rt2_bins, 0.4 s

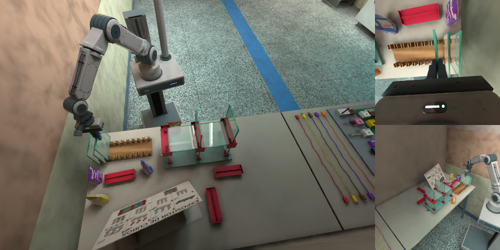R 515 -380 1047, 16 -4 -99, -21 -98 0, 4. Base. Camera 1059 -78 1825, -50 17 -85, 35 94 -1

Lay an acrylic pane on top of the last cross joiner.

0 148 181 184 128 128 128 255 128 128 128
